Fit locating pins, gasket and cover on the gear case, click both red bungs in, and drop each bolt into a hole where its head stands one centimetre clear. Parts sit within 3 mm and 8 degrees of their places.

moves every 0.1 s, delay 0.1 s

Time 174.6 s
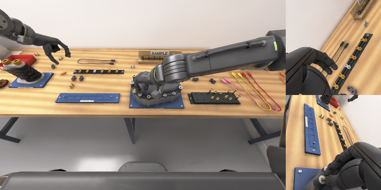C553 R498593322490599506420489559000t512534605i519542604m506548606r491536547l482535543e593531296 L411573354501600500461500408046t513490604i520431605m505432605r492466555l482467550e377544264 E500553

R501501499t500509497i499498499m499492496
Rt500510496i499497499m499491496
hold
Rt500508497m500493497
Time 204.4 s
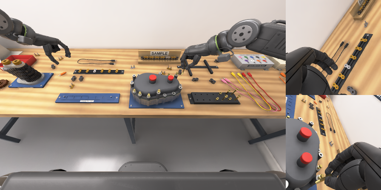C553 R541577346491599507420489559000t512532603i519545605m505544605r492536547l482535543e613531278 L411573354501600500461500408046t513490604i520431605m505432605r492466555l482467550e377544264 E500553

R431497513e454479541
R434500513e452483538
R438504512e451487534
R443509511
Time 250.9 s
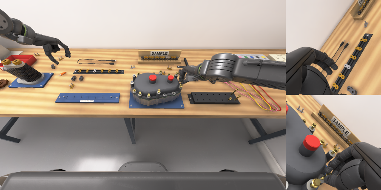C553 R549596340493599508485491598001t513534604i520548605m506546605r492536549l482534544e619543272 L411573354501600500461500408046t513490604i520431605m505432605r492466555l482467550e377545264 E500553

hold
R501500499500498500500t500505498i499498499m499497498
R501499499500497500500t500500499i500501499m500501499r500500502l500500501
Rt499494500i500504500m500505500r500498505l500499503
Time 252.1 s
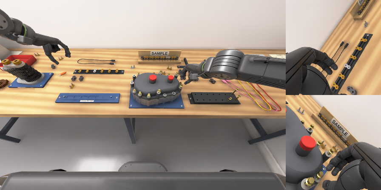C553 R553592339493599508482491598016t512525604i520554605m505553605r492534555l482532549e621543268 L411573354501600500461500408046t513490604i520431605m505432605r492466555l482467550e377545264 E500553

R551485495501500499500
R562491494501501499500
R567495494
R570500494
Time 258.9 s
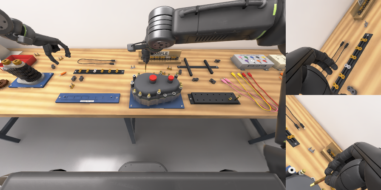C553 R500572348499599512483488598000t513534603i520545605m505546605r492536547l482534544e576522301 L411573354501600500461500408046t513490604i520431605m505432605r492466555l482467550e377545264 E500553

R475512502
R485510501
R494506500
hold
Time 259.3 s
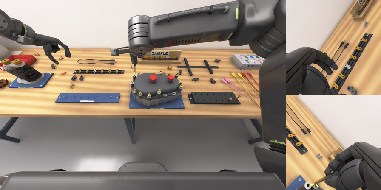C553 R491576349499599512483488598000t513534603i520545605m505546605r492536547l482534544e569523303 L411573354501600500461500408046t513490604i520431605m505432605r492466555l482467550e377545264 E500553

R501500499
hold
Rt500508497m500493496l500501499
hold
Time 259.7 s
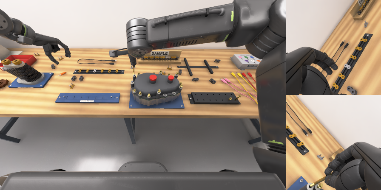C553 R490577349498599512483488598000t513534603i520545605m505546605r492536547l482534543e569523304 L411573354501600500461500408046t513490604i520431605m505432605r492466555l482467550e377545264 E500553

hold
R502499499
R503500499
hold
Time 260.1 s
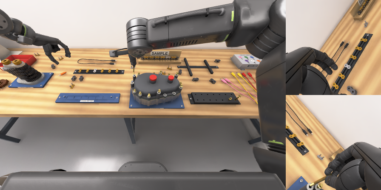C553 R490577349498599512483488598000t512533603i520545605m505546605r492536547l482535543e569524304 L411573354501600500461500408046t513490604i520431605m505432605r492466555l482467550e377545264 E500553

hold
hold
hold
R499500498502500495500e489490498
R497502497505500491500e480483496
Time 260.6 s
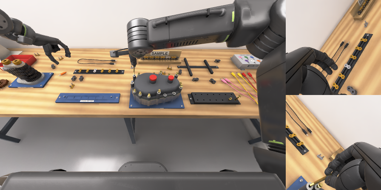C553 R491577349500599513483488598000t512533603i520545605m505546605r492536547l482535543e568523303 L411573354501600500461500408046t513490604i520431605m505432605r492466555l482467550e377545264 E500553

R497504497i499496499
R499505498
R501506499
R502506499
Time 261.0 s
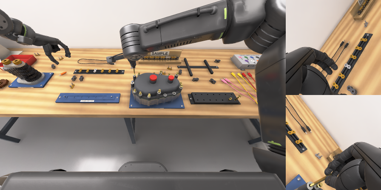C553 R490579349506598516482485597000t512533603i520545605m505546605r492536547l482535543e565520303 L411573354501600500461500408046t513490604i520431605m505432605r492466555l482467550e377545264 E500553

R501506499
R501506499t501508497i499495498m500495498
R501506499
R501506499
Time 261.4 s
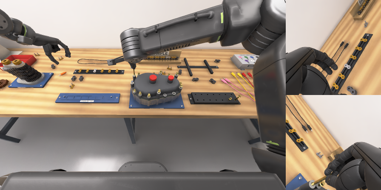C553 R490581349506598516482485597000t512535603i520544605m506546606r492536547l482535543e564521303 L411573354501600500461500408046t513490604i520431605m505432605r492466555l482467550e377545264 E500553

R501507499m499494497
R501507498
R501507498
R501506499
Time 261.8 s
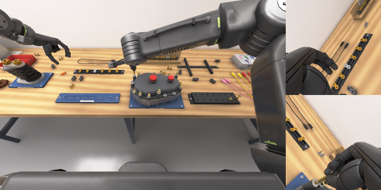C553 R490584349506598516482485597000t512534603i520544605m505546606r492536547l482535543e564523304 L411573354501600500461500408046t513490604i520431605m505432605r492466555l482467550e377545264 E500553

R501506499e496501501
R501506499
R501506499
R501506499
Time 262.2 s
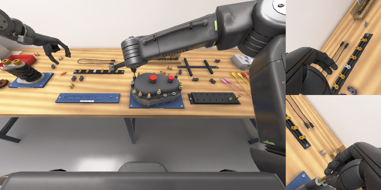C553 R490586349506598516482485597000t512535603i520544605m505546606r492536547l482535543e563523304 L411573354501600500461500408046t513490604i520431605m505432605r492466555l482467550e377545264 E500553

R501506499
hold
hold
hold
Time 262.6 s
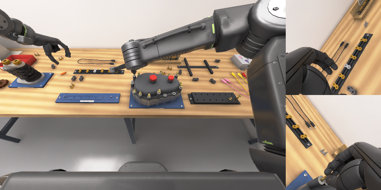C553 R490588349506598516482485597000t512535603i520544605m505546606r492536547l482535543e563524305 L411573354501600500461500408046t513490604i520431605m505432605r492466555l482467550e377545264 E500553

hold
R501500499500502500500t501504499i499497499m500497499
R501499499500503500500t500501500i500499500m500499500
Rt500499500i500501500m500501500
Rt500499500i500502500m500502500
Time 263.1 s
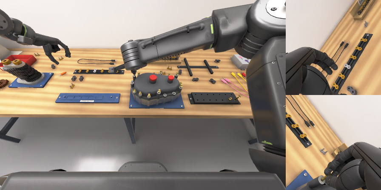C553 R490588349507598516484485598000t511533604i520545606m505546606r492536547l482535543e562524305 L411573354501600500461500408046t513490604i520431605m505432605r492466555l482467550e377545264 E500553

Rt500498500i500502500m500503500
R502499499t500497500i500503500m500503500
R503496499t501494500i500507499m500506499r500500501l500500502
R505492498t501496500i500504499m500503499r500497503l500499503
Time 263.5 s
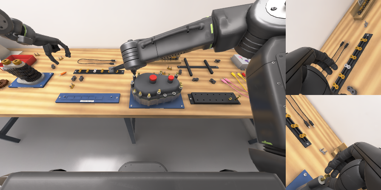C553 R490588349507598516484485598008t512530604i520549605m505550606r492536547l482535543e562524305 L411573354501600500461500408046t513490604i520431605m505432605r492466555l482467550e377545264 E500553

R512487497t501495501i500505500m500504500r500498505l501498503
R521485495500500501500m500502500r500499503l500499504
R534485493499500501500r500500502
R545488491499500501500r500500502e544493485
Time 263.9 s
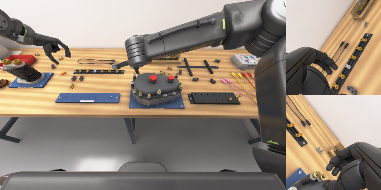C553 R496583348506599516484485598016t512525604i520554605m505554605r492534552l482533548e570522303 L411573354501600500461500408046t513490604i520431605m505432605r492466555l482467550e377545264 E500553

R554492489499500501500l500500501e551495480
R560495488499500501500r500500502l500500501e556499475
R564497488499500501500e560506471
R566498487r500500502l501500501e562509465
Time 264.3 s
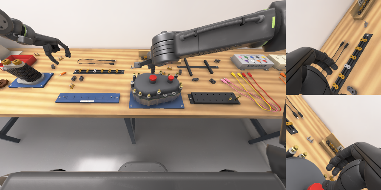C553 R516581344504599515485486598017t512525605i520554605m505554605r492534554l482533549e589521294 L411573354501600500461500408046t513490604i520431605m505432605r492466555l482467550e377545264 E500553

R568499487499499501500e561514459
R569500486e560518453
R570502486e556524449
R570503486499500500500e551530446
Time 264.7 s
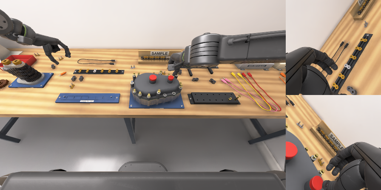C553 R540581340503599515484486598017t512525605i520554605m505554605r492534555l482533550e611527278 L411573354501600500461500408046t513490604i520431605m505432605r492466555l482467550e377545264 E500553

R570504487e545534443
R570505487499500501500e539539440
R569506487e532544440
R569507487
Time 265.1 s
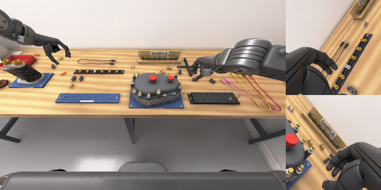C553 R564583335501599514484486598017t512525605i520554605m505554605r492534555l482533550e626541257 L411573354501600500461500408046t513490604i520431605m505432605r492466555l482467550e377545264 E500553

R568509487499500500500
R567510487
R564511487499500500500
R561513488
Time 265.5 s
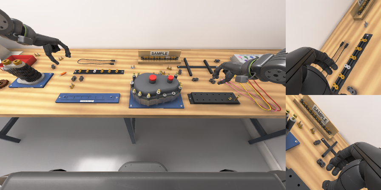C553 R588586331500599513484487598017t512525605i520554605m505554605r492534555l482533550e630556238 L411573354501600500461500408046t513490604i520431605m505432605r492466555l482467550e377545264 E500553

R557514489500500500500
R553516489500500501500
R548518490e496517480
R542521491499500500500e497513484
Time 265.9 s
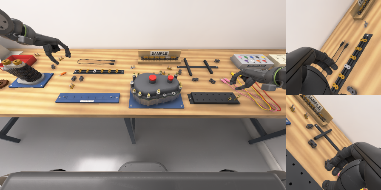C553 R607592328499599513484487598017t512525605i520554605m505554605r492534555l482533550e629564227 L411573354501600500461500408046t513490604i520431605m505432605r492466555l482467550e377545264 E500553

R534523493499500500500e497512491
R526524495e498508493
R517520496500500500500e499503495
R510515497e499502497
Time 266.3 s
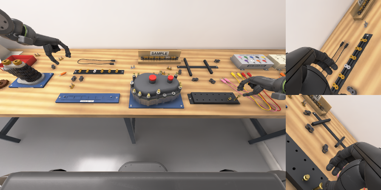C553 R618600326499599512483488598017t512525605i520554605m505554605r492534555l482533550e628567224 L411573354501600500461500408046t513490604i520431605m505432605r492466555l482467550e377545264 E500553

R504508498500500500500e500500499
hold
hold
R500499499
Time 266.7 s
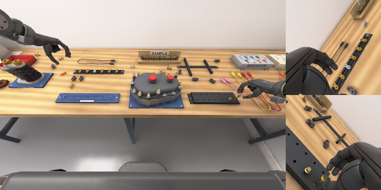C553 R619602326498599512483488598017t512525605i520554605m505554605r492534555l482533550e628567224 L411572354501600500461500408046t513490604i520431605m505432605r492466555l482467550e377545264 E500553

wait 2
R500501499
R499503499
R499507499500500501500
R499508500
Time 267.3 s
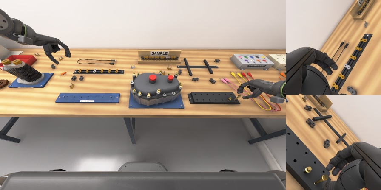C553 R619604326498599512483488598017t512525605i520554605m505554605r492534555l482533550e628567224 L411572354501600500461500408046t513490604i520431605m505432605r492466555l482467550e377545264 E500553

R500508500
R500505499
R499503499
hold
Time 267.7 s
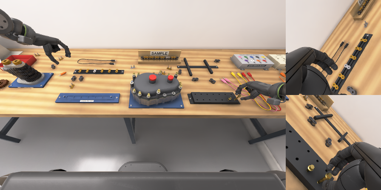C553 R619606326498599512483488598017t512525605i520554605m505554605r492534555l482533550e628567224 L411573354501600500461500408046t513490604i520431605m505432605r492466555l482467550e377545264 E500553

hold
Rt500503500i500498500m500497500
Rt500505500i500496500m500495500
Rt500505500i500495500m500495500
Rt500505500i500495500m500495500
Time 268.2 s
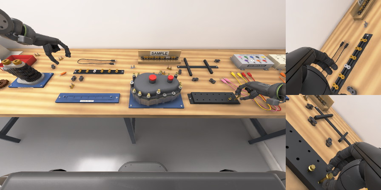C553 R618606326498599512483488598011t513528605i520551605m505551605r492534555l482533550e628567224 L411573354501600500461500408046t513490604i520431605m505432605r492466555l482467550e377545264 E500553

Rt500505500i500495500m500495500
Rt500502500i499495500m500499500
Rt500502499i499499500m500499499
Rt501507497i499498499m500497498r500500499
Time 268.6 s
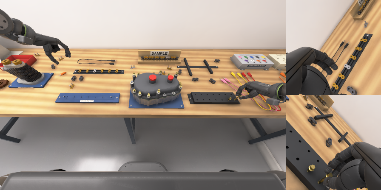C553 R618606326498599512483488598005t513530605i520547606m505548606r492534555l482533550e628567224 L411573354501600500461500408046t513490604i520431605m505432605r492466555l482467550e377545264 E500553

Rt501512496i499496498m500494497r500500497l500500498
Rt501508497i499497498m500496498
R500499499t500506498i499497498m500497499l500500498
R500496499t500506498i499497499r500500498l500500498
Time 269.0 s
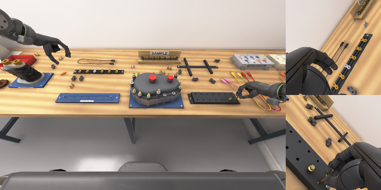C553 R619606326498599512483488598001t513533604i520547605m505546605r492534553l482533548e628567224 L411573354501600500461500408046t513490604i520431605m505432605r492466555l482467550e377545264 E500553

R500491499r500500498
R497482499l500500498
R493474499r499501498
R485469500l500501499
